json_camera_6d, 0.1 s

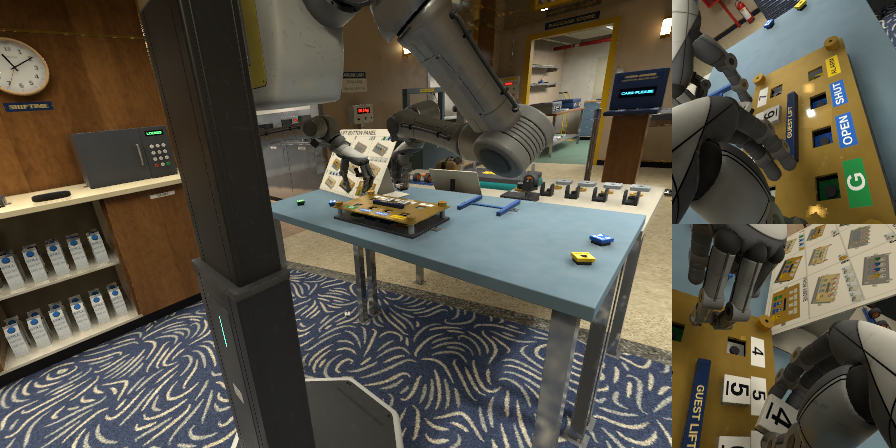R 215 -131 1045, 10 94 32, -26 -28 92, 27, tips 15 29 134, 26 71 135, 7 72 135, -11 47 61. L 69 -123 1088, 10 94 33, -90 -6 44, 43, tips 14 -21 135, 26 -80 136, 7 -81 136, -11 -44 71. Base. Camera 1196, -9 -94 -33
{"right": {"position": [0.215, -0.131, 1.045], "rotation": [-0.961, 0.177, -0.214, -0.258, -0.283, 0.924], "gripper": 0.027, "thumb": [0.015, 0.029, 0.134], "index": [0.026, 0.071, 0.135], "middle": [0.007, 0.072, 0.135], "ring": [-0.011, 0.047, 0.061]}, "left": {"position": [0.069, -0.123, 1.088], "rotation": [-0.435, 0.334, -0.836, -0.895, -0.062, 0.441], "gripper": 0.043, "thumb": [0.014, -0.021, 0.135], "index": [0.026, -0.080, 0.136], "middle": [0.007, -0.081, 0.136], "ring": [-0.011, -0.044, 0.071]}, "base": [0.000, 0.000, 0.000]}

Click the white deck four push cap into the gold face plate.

{"right": {"position": [0.166, -0.134, 1.085], "rotation": [-0.861, 0.235, -0.451, -0.501, -0.241, 0.831], "gripper": 0.012, "thumb": [0.017, 0.050, 0.127], "index": [0.025, 0.061, 0.132], "middle": [0.007, 0.062, 0.131], "ring": [-0.011, 0.046, 0.061]}, "left": {"position": [0.008, -0.126, 1.118], "rotation": [-0.288, 0.339, -0.896, -0.954, -0.016, 0.300], "gripper": 0.045, "thumb": [0.014, -0.021, 0.135], "index": [0.026, -0.081, 0.136], "middle": [0.007, -0.081, 0.136], "ring": [-0.011, -0.044, 0.072]}, "base": [0.000, 0.000, 0.000]}
